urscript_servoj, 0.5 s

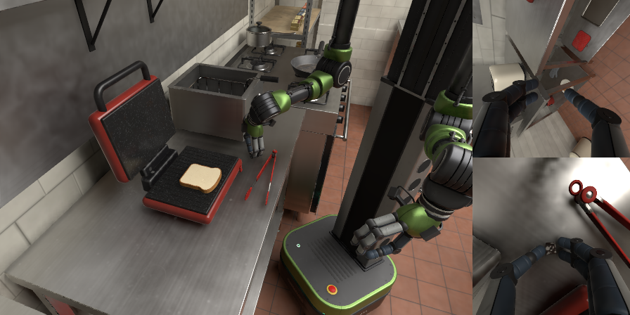R joints -14 -5 97 -39 -100 -80, 416 -209 18, 0 0 -100, 1 100 0, 18, tips 0 -18 145, 12 18 146, -12 18 146. L joints 33 -8 121 6 -107 -47, 458 361 164, 72 -21 -67, -64 19 -75, 40, tips 0 29 146, 12 -27 147, -12 -28 147. Torso joints 805. Camera 871 575 703, -35 -70 -62, -90 44 1
servoj([-0.2436, -0.0943, 1.6898, -0.6880, -1.7510, -1.3925]) # right
rq_move(218) # right
set_thumb([0.000, -0.018, 0.145]) # right
set_index([0.012, 0.018, 0.146]) # right
set_middle([-0.012, 0.018, 0.146]) # right
servoj([0.5831, -0.1477, 2.1076, 0.1124, -1.8616, -0.8276]) # left
rq_move(175) # left
set_thumb([0.000, 0.029, 0.146]) # left
set_index([0.012, -0.027, 0.147]) # left
set_middle([-0.012, -0.028, 0.147]) # left
set_torso([0.805])

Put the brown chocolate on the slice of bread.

rq_move(255) # right
set_thumb([0.000, -0.009, 0.144]) # right
set_index([0.012, 0.012, 0.146]) # right
set_middle([-0.012, 0.012, 0.146]) # right
rq_move(174) # left
set_index([0.012, -0.028, 0.147]) # left
